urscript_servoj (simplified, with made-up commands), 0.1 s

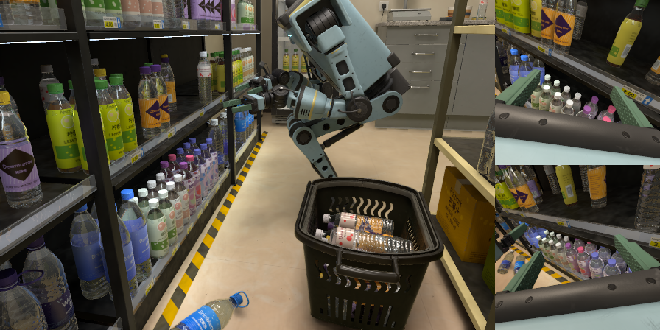R joints 22 6 -42 135 -20 -38 9, 426 18 591, 83 50 -23, 52 -85 0, 110. L joints 11 5 -9 135 -62 -37 60, 465 300 574, 92 37 -11, 37 -93 0, 110. Torso joints 131. Base. Camera 349 1639 843, 4 -93 -35, -100 -3 -2
right: servoj([0.3914, 0.1129, -0.7405, 2.3481, -0.3575, -0.6674, 0.1647])
right: rq_move(0)
left: servoj([0.1938, 0.0928, -0.1552, 2.3504, -1.0871, -0.6417, 1.0481])
left: rq_move(0)
set_torso([0.131])
set_base([0.000, 0.000, 0.0000])

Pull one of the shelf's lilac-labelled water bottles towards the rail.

right: servoj([0.3906, 0.1123, -0.7403, 2.3480, -0.3585, -0.6669, 0.1648])
left: servoj([0.1931, 0.0938, -0.1553, 2.3510, -1.0866, -0.6411, 1.0481])
set_base([0.001, 0.005, -0.0419])
